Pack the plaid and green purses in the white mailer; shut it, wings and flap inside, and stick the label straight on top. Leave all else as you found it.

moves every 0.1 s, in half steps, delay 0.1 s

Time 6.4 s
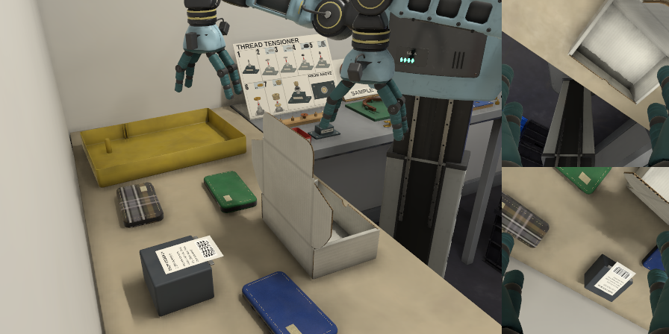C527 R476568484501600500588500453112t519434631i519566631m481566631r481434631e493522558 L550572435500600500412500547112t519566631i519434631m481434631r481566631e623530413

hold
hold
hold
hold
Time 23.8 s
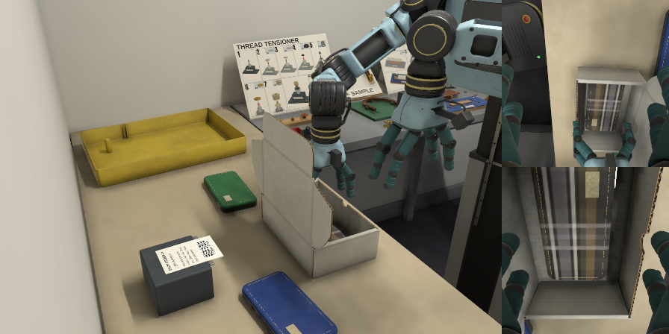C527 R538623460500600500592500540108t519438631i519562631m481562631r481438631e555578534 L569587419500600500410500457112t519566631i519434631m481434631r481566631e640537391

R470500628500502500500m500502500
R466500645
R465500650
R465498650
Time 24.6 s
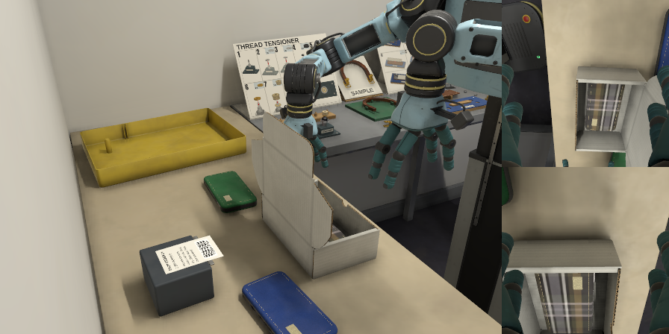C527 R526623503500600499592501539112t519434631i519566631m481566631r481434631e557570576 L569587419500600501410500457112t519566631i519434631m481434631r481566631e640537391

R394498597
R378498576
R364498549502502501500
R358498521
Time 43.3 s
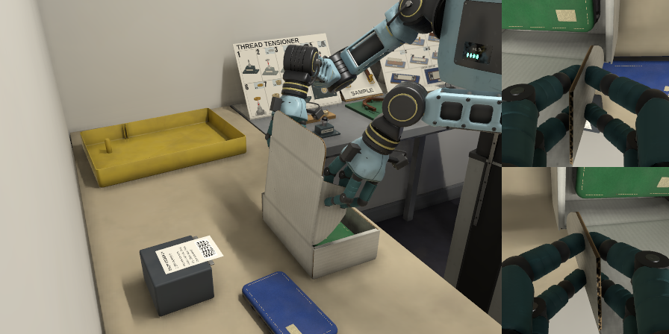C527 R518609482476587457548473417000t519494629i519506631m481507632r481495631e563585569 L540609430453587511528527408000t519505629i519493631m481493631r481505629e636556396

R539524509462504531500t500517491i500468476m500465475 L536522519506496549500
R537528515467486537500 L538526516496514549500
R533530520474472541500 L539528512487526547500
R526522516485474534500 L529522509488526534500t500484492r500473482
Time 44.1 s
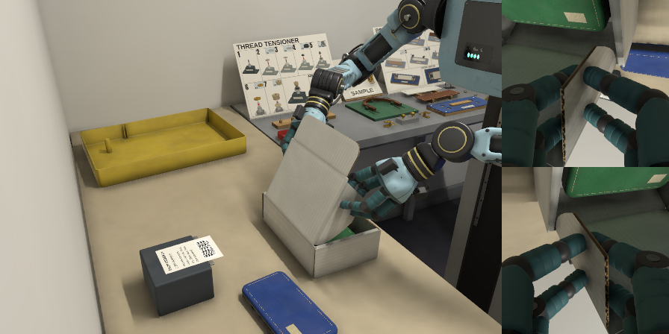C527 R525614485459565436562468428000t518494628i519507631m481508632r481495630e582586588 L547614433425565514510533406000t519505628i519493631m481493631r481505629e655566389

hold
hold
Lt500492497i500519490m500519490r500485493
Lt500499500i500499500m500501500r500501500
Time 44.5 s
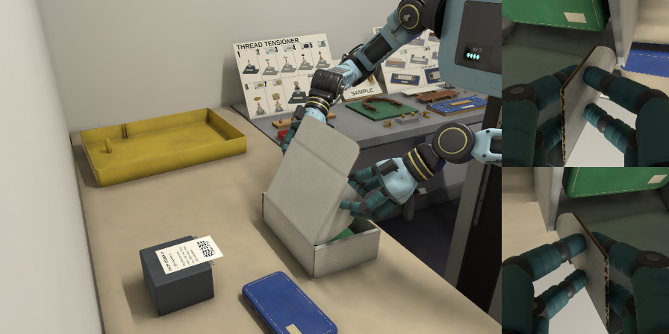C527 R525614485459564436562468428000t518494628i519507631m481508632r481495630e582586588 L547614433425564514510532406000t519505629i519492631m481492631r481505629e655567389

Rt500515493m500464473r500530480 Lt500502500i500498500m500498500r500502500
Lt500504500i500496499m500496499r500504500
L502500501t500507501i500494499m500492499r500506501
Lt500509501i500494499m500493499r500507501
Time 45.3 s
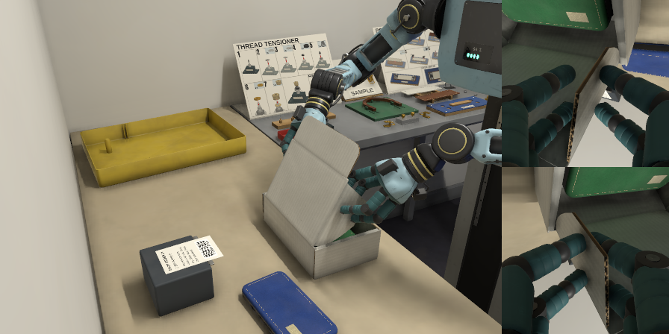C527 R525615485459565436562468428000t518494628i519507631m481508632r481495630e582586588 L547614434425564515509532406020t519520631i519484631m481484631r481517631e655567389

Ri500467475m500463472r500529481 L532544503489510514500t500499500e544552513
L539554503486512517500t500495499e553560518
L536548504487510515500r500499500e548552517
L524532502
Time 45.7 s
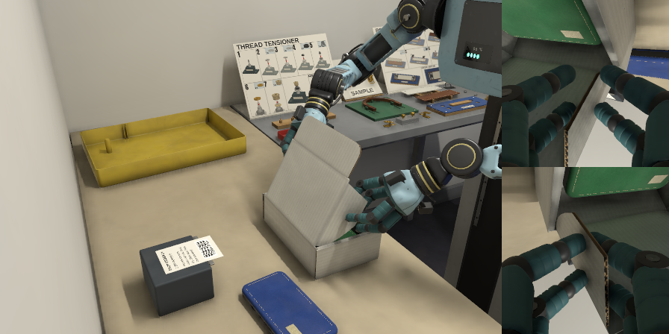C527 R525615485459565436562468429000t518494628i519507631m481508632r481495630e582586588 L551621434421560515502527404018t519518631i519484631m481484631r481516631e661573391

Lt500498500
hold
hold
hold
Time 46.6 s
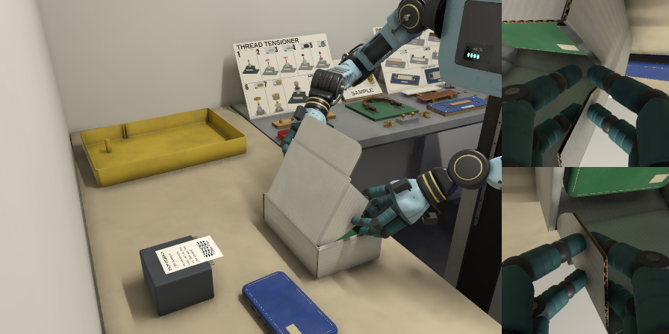C527 R525614485459565436562468429000t518494629i519507631m481508632r481495630e582586588 L553624434420558515500525403002t519508631i519490631m481492629r481509629e665577392

hold
hold
Ri500466473m500462470
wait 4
L502498504
hold
hold
Rt501513494r500528483
hold
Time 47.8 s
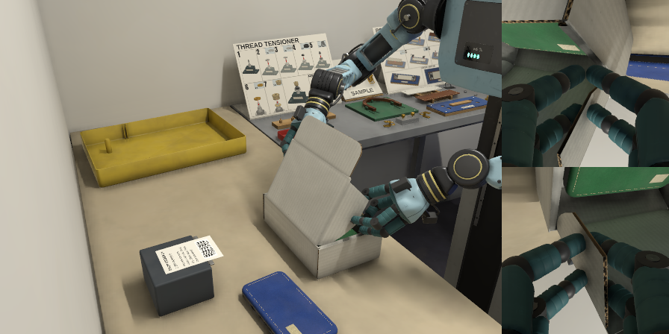C527 R525614485459565436562468429000t519494629i519506631m481508632r481495631e582586588 L553624435420558515500525403000t519508631i519492631m481493628r481509628e665578393

hold
Rt500507498i500480489m500478488r500515493 L502500501
R503498503t499500500i500501500m500501500r500501500 L503502503e503508505
Rt500498500i500502500m500502500r500498500 L503504503e506514508
R502498504t500496500i500504499m500504499r500496500 L503504503e507516511
Rt500488501i500511499m500512498r500486500 L504504501e508516509
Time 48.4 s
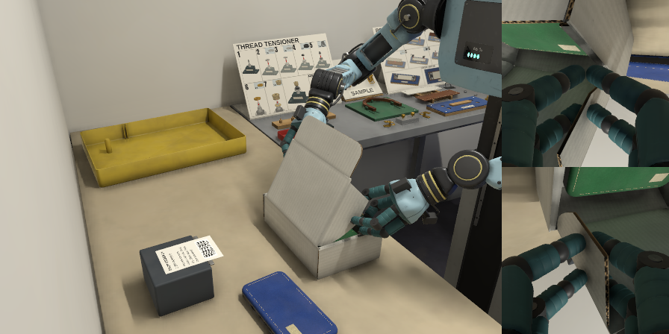C527 R525614485459564435562468429001t518492629i519509632m481511633r481494631e582586589 L553624435420558515500525403000t519508631i519492631m481493628r481509628e665578393

R505496504t500474501i500523499m500524497r500473499 L506506502e506514508
R509490505t500471501i500520500m500520498r500478500 L504504501e503510505
R517478511t500486501i500513500m500511499r500486500
R531456528497500503500t500499501
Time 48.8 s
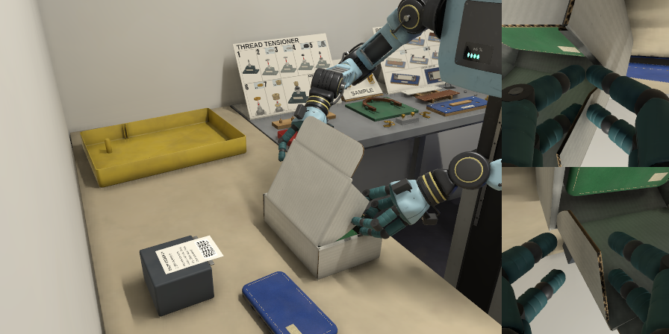C527 R526614486459564435563468429046t518466630i519528631m481531631r481471631e583586589 L554625435420557515500525403000t519508631i519492631m481493628r481508628e666581394

R536440548495502509500
R515450570492504522500t500503500
R481468580492508535500e573468555
R449462562504506545500
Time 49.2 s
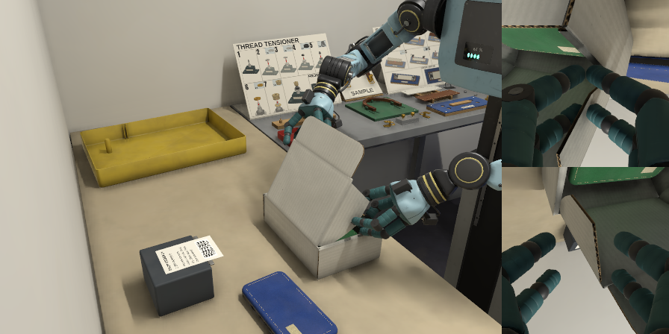C527 R529606493454560434564470429046t518469631i519531631m481532631r481469631e588581596 L554625435420557515499525403000t519508631i519492631m481493628r481508628e667581394

R430442531519506549500
R427414491537502549500
R427398463548502545500
R437390448558498543500e353474423
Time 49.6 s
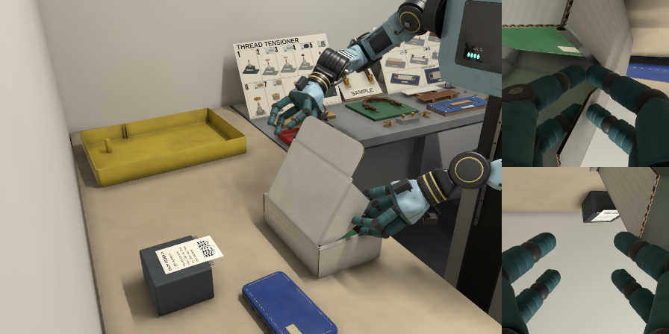C527 R518596498439553441567495426046t518469631i519531631m481532631r481469631e589579599 L554625435420557515500525403000t519508631i519492631m481493628r481508628e667581395

R447392441563494537500e357480397
R472408433570484529500
R501426423574472517500
R526444412576462508500
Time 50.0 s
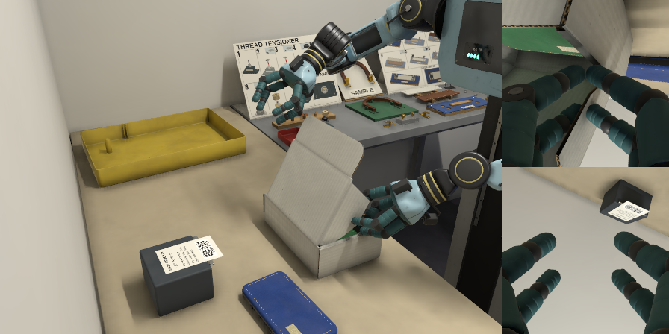C527 R510581488431558458568533434046t518469631i519531631m481532631r481469631e566576584 L554625435419557515500525403000t519508631i519492631m481493628r481508628e667581395

R541456407575454500500e416466348
R553466398573448496500e425440355
R558476392570444493500e434416363
R564488384564440491500e448402369
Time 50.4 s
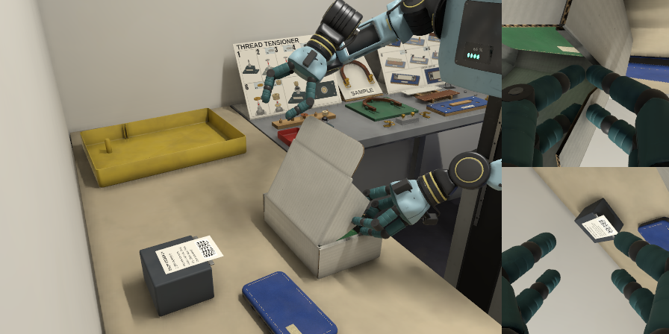C527 R518575471442576471581554478046t518469631i519531631m481532631r481469631e549568555 L554625435419557515500525403000t519508631i519492631m481493628r481508628e667581395

R568498380559438489500e464400374
R569502378554436485500e486418366
R568506380550436484500e505438369
R553504411534452487500
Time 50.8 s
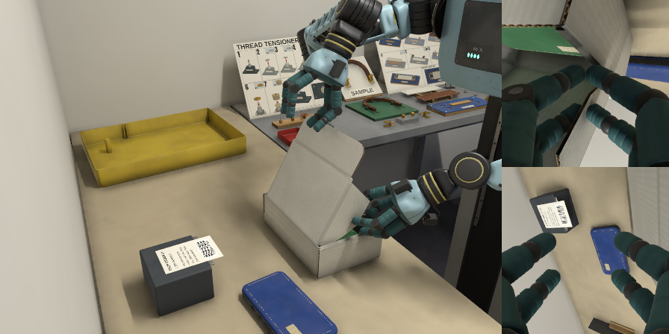C527 R527576454454586479585550519046t518469631i519531631m481532631r481469631e544557539 L554625435419557515500525403000t519508631i519492631m481492628r481508628e667581395

R533502447
hold
R505498497498496499500
hold
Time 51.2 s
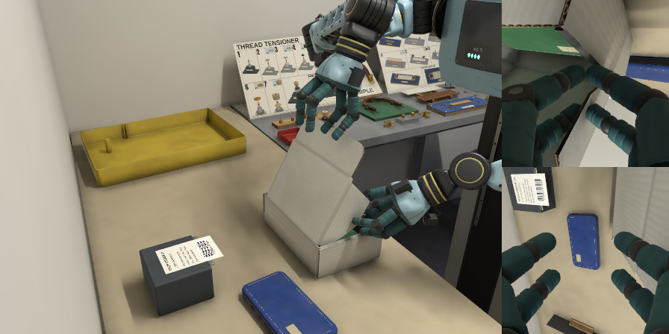C527 R532576445461591483582542538046t518469631i519531631m481532631r481469631e546552526 L554625435419557515499525403000t519508631i519492631m481492628r481508628e667581395

hold
R516510508
R532520518
R543528523500498500500e496510520
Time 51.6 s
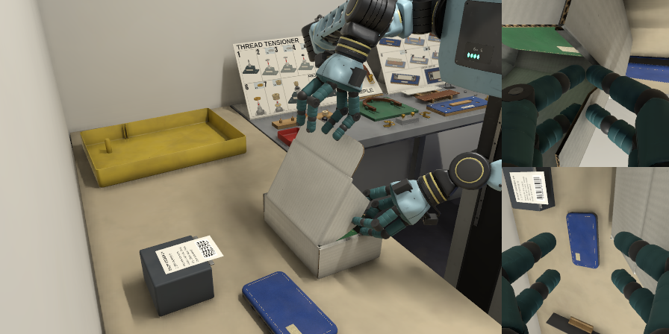C527 R534578446461590482582543538046t518469631i519531631m481532631r481469631e546553527 L554625435420557515499525403000t519508631i519492631m481492628r481508628e667581395

R545530524501498498500e494500523
R537526521504498493500
R530520517505500488500
R524516512506500487500
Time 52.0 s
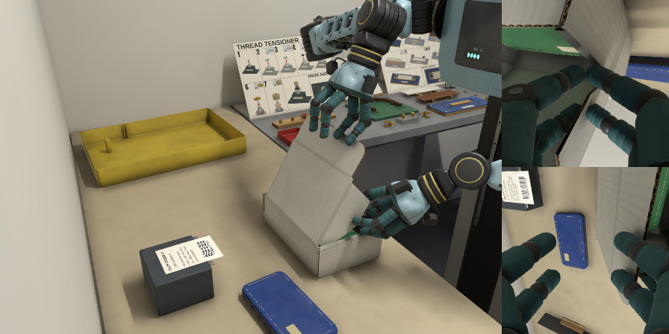C527 R540582448463591482582541539046t518469631i519531631m481531631r481469631e545553530 L554625435420557515499525403000t519508631i519492631m481492628r481508628e667581395

R521516512507500485500e500494497
R518518510507500485500m500501501e498490499
R516520508507500485500m500502501e498490499
R515522507507500485500i500502500m500503501e500500500 Lt501500500
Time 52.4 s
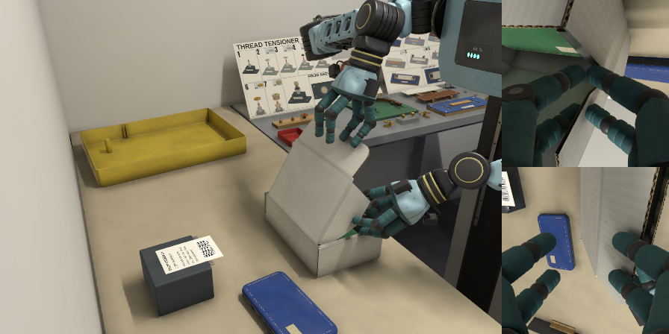C527 R543584450470594486585533540044t518469631i519529631m481529631r481469631e545553530 L554625435420558515499525403000t518508631i519492631m481492629r481507628e667581395

R515524507507500485500i500504500m500504501e501504498
R512528507508500484500i500505501m500506501 Lt502500500
R511532506510500482500
R509536505510500482500i500506501m500507501
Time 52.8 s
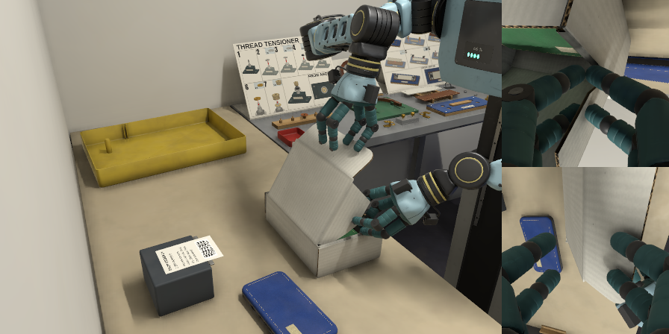C527 R545588451479597489588524541043t518469631i519528630m481527631r481469631e545553530 L554625435420558515499525403000t518508631i519492631m481492629r481507628e667581395

R505540504509500479500i500507501m500508501
R502542501511500478500m500508501 L502500501500500500500
R497546500512500476500i500507501m500508501
R494548498511498478500m500508501
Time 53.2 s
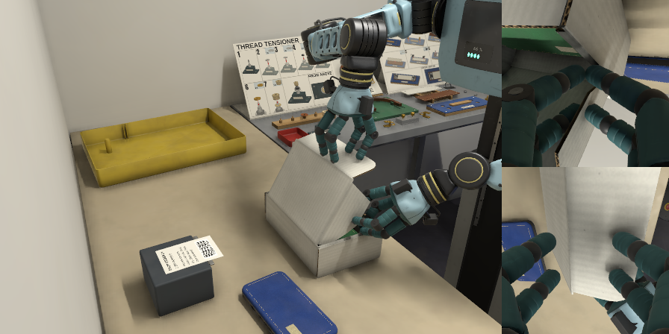C527 R546594451490599495590511542045t518469631i519530631m481530631r481469631e546555529 L554625435420557515499525403000t519508631i519492631m481492629r481507628e667581395

R488550495511498478500i500506501
R484550492509500479500
R479548491511500478500m500499500
R473546488512500476500m500496499
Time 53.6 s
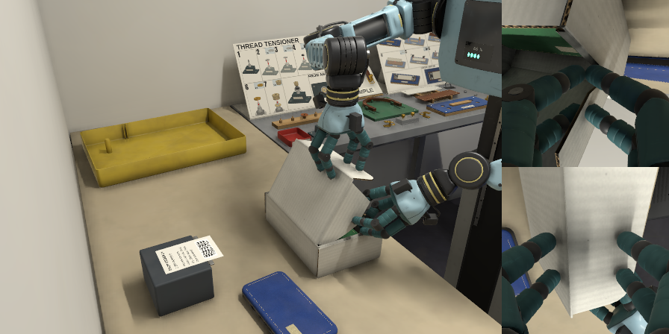C527 R544602450505600502590494543050t518469631i519535631m481537632r481469631e548558524 L554625435420558515499524403000t519507631i519492631m481492629r481507628e667581395

R472542487512500476500i500501500m500494499
R479532491508500481500i500499500m500494499
Rt500501500i500499500m500497499r500502500
Rt500506499i500491499m500491499r500509499
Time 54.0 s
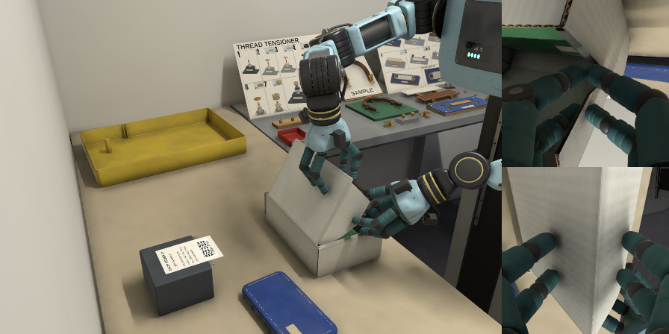C527 R540607449518598508589480542052t518469631i519537631m481536631r481468631e550558518 L554625435420557515499525403000t519507631i519492631m481492629r481507628e667581395

Ri500490499r500510498
Rm500490499
hold
R502502501m500493499r500507499
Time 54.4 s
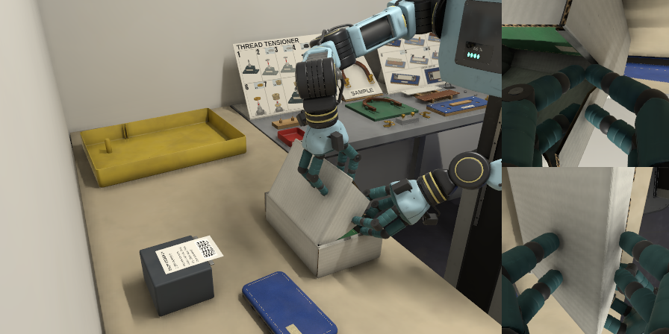C527 R540608448518598508589481542046t518472630i519534631m481533631r481471630e550558518 L554625435420557515499525403000t519507631i519492631m481492629r481507628e667581395

Rm500494499r500506499
Rt500501500i500496499m500497499r500504499
Rt500499500i500499499m500499499r500502500 Lt499501500m500510495r500492496
Rm500501500r500501501 Lm500504498r500497498
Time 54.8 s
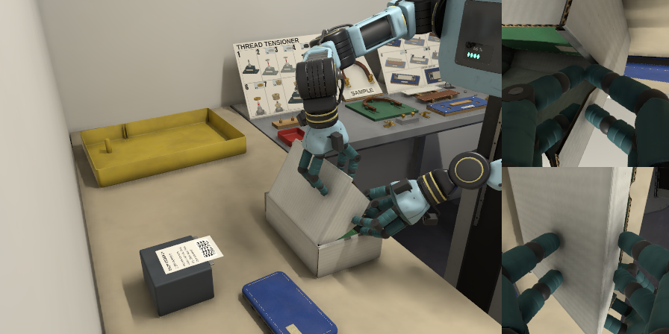C527 R540608448517598508589481542046t518472630i519534631m481533631r481471630e550558518 L554625435420557515499525403000t519507631i519492631m481492629r481507628e667581395

Ri500499500r500500501 Lt500501500i500499500m500499500r500501500e502508504
Ri500497500m500497500r500502500 Lt501503500i500497500m500497500r500503500
Rt500502500i500494500m500494500r500505499 L502500501t501505500i500495500m500496500r500504500
Rt500503500i500492499m500492499r500507499 Lt500512500i500489500m500490501r500512502
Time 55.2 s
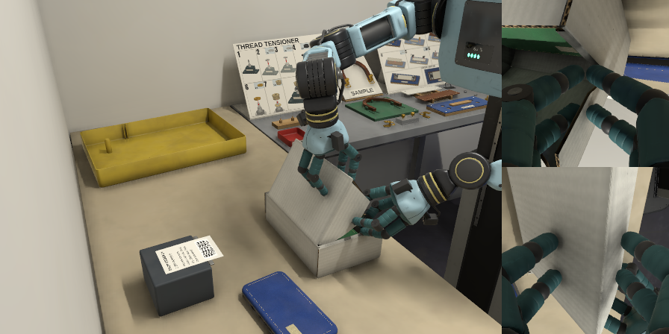C527 R540608449518598508589481542049t518471630i519536631m481535631r481470631e550558518 L554625435420558515499525403004t519510631i519490631m481489629r481510628e667582395

Li500491500r500511503
Rt500502500i500494499m500495499r500505499 L502498501m500495502r500506503
Rt500501500i500496500m500497500r500503500 Lt500502501
Rt500499500i500498500m500499500r500502500 Lm500500501r500500501
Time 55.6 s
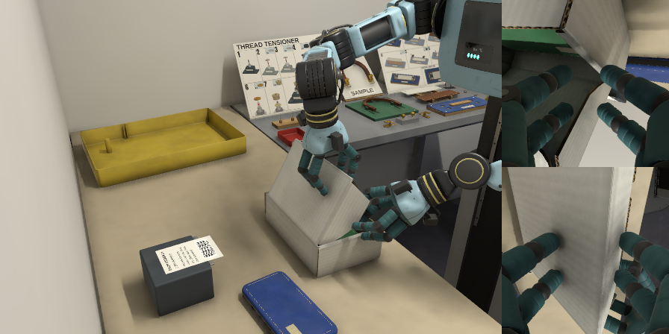C527 R540608448517598508589481542046t518472630i519534631m481533631r481471631e550558518 L554625435420558515499525403022t519520631i519482631m481481630r481519630e667582395

Ri500499500r500501500 L503498503t500499500e503508505
Ri500499500m500499500
Ri500498500 L505498504
Rt500501500i500496500m500496500r500503500 L516496508
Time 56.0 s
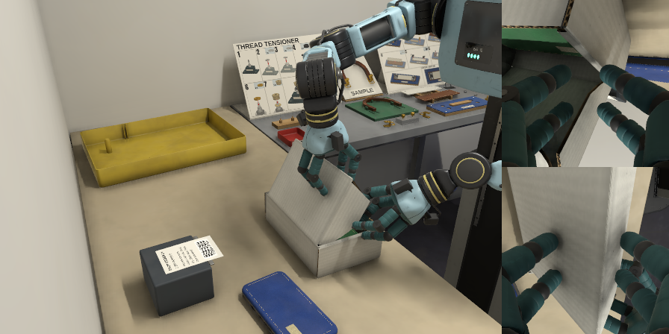C527 R540608448518598508589481542049t518471630i519536631m481535631r481470631e550558518 L554625435420558515499525403022t519519631i519481631m481481631r481519631e668583396

Rt500502500i500494500m500495500r500505500 L534492515
Rm500494499r500505499 L553488530498506496500
L566488546498514490500
Rt500501500i500496499m500497499r500503499 L565492556500526484500e512468476
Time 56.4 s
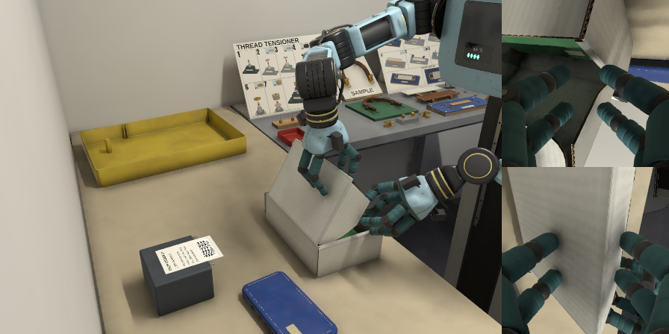C527 R540608448518598508589481542047t518471631i519534631m481533631r481471631e550558518 L561623439421559517497524403022t519519631i519481631m481481631r481519631e672583395

Rt500500501i500498500m500499500r500502500 L556496561501534480500
Ri500499500r500501500 L547498562502540478500
Ri500499500m500500501 L543500561502544478500
Rt500499500i500499500r500501500 L535516565504542480500
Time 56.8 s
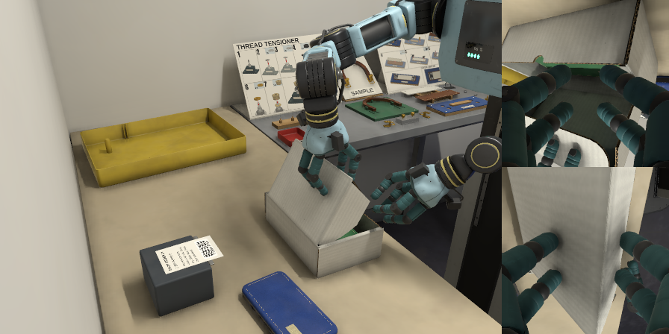C527 R540608448517598508589481542048t518471631i519535631m481534631r481470631e550558518 L569623448431566529484525405022t519519631i519481631m481481631r481519631e672579392

Ri500499500 L525536567506538484500
Rm500499500 L508566569505526488500e453516519
Rt500501499i500497500m500496499r500502500 L492590563502516494500e454536534
Rt500504499i500493499m500493499r500505499 L479588547e455538538
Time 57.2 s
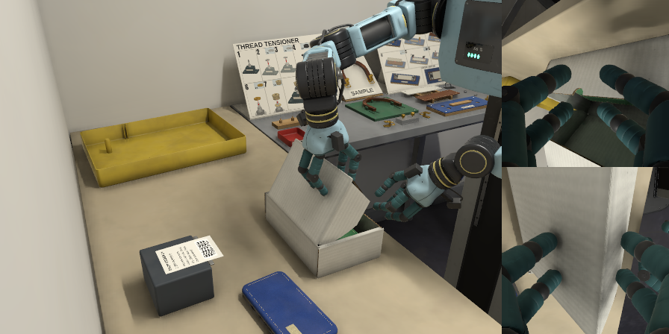C527 R540608448518598508589481542050t518470631i519536631m481535631r481470631e551558518 L572630458443570543469530410022t519519631i519481631m481481631r481519631e667577392

Ri500492499m500492499r500506499 L474570528
Rr500507499 L480542512
Ri500495500m500495500r500505500
Rt500501500i500497500m500497500r500503500
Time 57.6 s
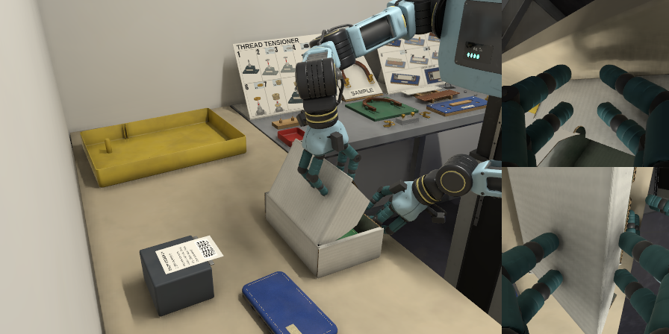C527 R540608448518598508589481542046t518471631i519534631m481533631r481471630e551558518 L569641463445570544467530411022t519519631i519481631m481481631r481519631e661582397

Ri500499500m500499500r500501500
Rt500499500 L500500500
Ri500500501m500500499r500501500
Ri500499500r500501500
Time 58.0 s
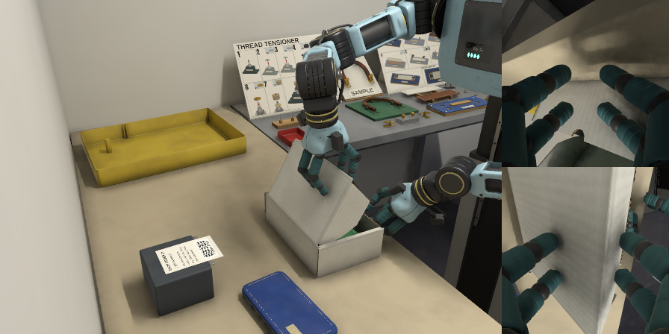C527 R540608448518598508589481542049t518470631i519535631m481534631r481470631e550558518 L568641463444571544467530411022t519519631i519481631m481481631r481519631e660582398

Rt500502500i500497500m500497500r500503500
Rt500504499i500492499m500493499r500506499
Rt500505499i500491499m500491499r500507499
R508508506499502504500i500492499m500492499
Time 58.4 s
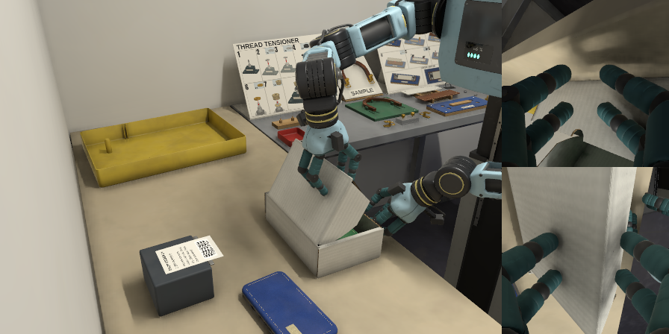C527 R540608448518598508589481542047t518471630i519535631m481534631r481471631e551558518 L568641463444571544467530410022t519519631i519481631m481481631r481519631e660582398

R518518512497504510500t500502500i500494500m500495500r500505500
R527528517493504518500t500501500i500498500m500498500r500503500
R535536521488504527500t500500501i500499500m500499500r500502500
R535540521486502533500i500500499m500500501r500500501
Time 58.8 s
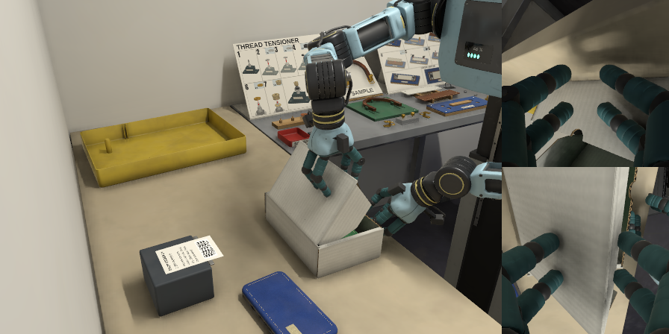C527 R543611450509600504591490541046t518471630i519534631m481534631r481472630e549561524 L568641463444570544467530411022t519519631i519481631m481481631r481519631e660582398

R533542520484500536500t500499501r500499501
R532544518484500536500t500499500i500499500m500499500
R528546516485500534500m500497499
R528546516485500531500t500502500i500495500m500494499r500503500
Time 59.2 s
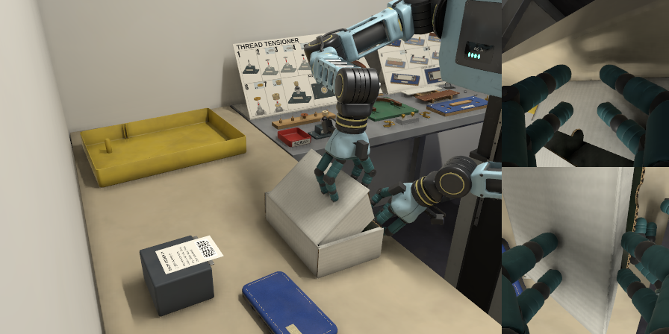C527 R547616452491599496591510540050t518470631i519536631m481536632r481470631e548564530 L568641463444570544467530411022t519519631i519481631m481481631r481519631e660582398

R528546516488500527500t500505499i500491499m500489498r500507499
R525538513490500518500i500490499
Ri500492499m500491499
Rm500494499r500508498
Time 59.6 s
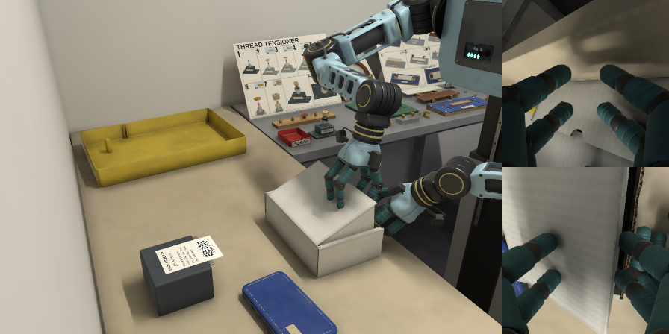C527 R551622454476597489588526539047t518470631i519533631m481533631r481470631e549567534 L568641463445571544467530411022t519519631i519481631m481481631r481519631e660582398

Ri500496500m500495500r500507499
R505502504500500500500t500503500i500498500m500497500r500505499
R503502503t500502500i500499500m500499500r500503500
Rt500501500i500501500m500499500r500502500
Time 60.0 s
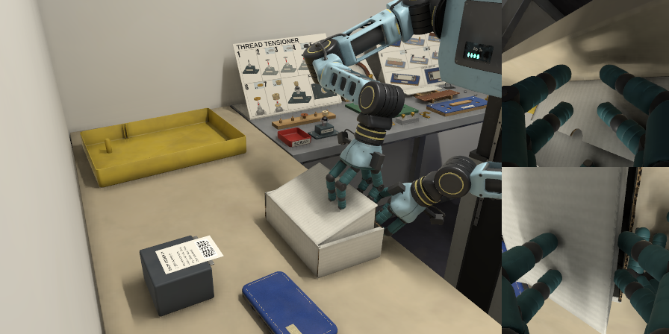C527 R551623454475596488588527539047t518470631i519533631m481533631r481470631e549568535 L568641463444571544467530411022t519519631i519481631m481481631r481519631e660582398

Rm500499500
Rt500503500i500497500m500497500r500504500
Rt500505499i500494499m500493499r500507499
Rt500506499i500492499m500491499r500508498
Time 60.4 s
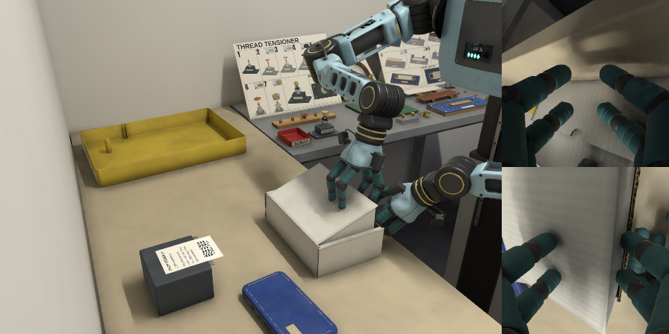C527 R552623454476596488588527539049t518470631i519535631m481535631r481470631e549568535 L568641463444571544467530410022t519519631i519481631m481481631r481519631e660582398

R503506503503500497500t500503499i500495499m500495499r500505499
R506514505505500491500t500499500i500500501m500499500r500501500
R509520508510500482500t500498500i500502500m500502500r500498500
R508522506513498472500
